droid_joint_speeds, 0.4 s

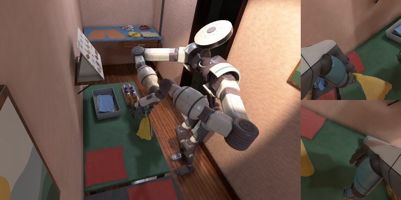R joints 105 29 -106 126 40 -91 120, 571 27 108, 1 9 -100, 96 -27 -2, 75, tips 21 10 153, 30 105 154, 6 106 154. L joints 116 68 -88 134 63 -76 64, 592 222 317, 1 0 -100, -100 9 -1, 0, tips 21 -44 154, 32 -63 155, 6 -64 154. Torso joints 497. Base. Camera 861 1038 1110, -27 -74 -62, -96 29 7

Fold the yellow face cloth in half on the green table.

[-0.05, 0.10, 0.02, 0.07, -0.17, 0.27, -0.05, 0.37, 0.000, 0.000, 0.000, 0.000, 0.000, 0.000, 0.000, 0.000, 0.000, 0.00, 0.00, 0.00, 0.00, 0.00, 0.00, 0.00, 1.00, 0.000, 0.000, 0.000, 0.000, 0.000, 0.000, 0.000, 0.000, 0.000, -0.001, 0.000, 0.000, 0.000]
